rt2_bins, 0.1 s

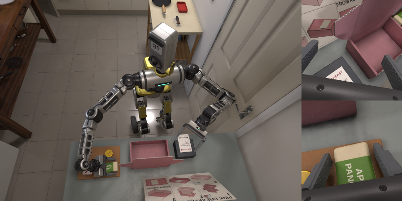R 508 -405 883, 9 70 -71, 99 -12 0, 72. L 510 22 1071, 47 -65 -61, -81 -59 0, 110. Base. Camera 724 -302 2018, -47 18 -86, 24 97 6

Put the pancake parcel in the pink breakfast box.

0 128 128 128 128 128 128 128 128 128 128 128 128 128 0 128 128 128
